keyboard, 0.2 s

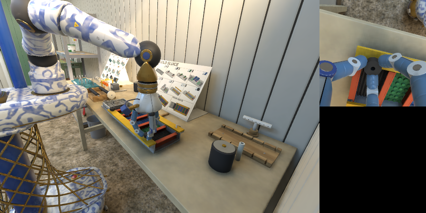R -31 274 425, 1 100 -1, -40 1 92, 20, tips 0 -18 146, 16 8 146, -16 8 146. Base. Camera 348, 2 38 93, 100 -4 0

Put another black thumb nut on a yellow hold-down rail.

> f1 s1 x15
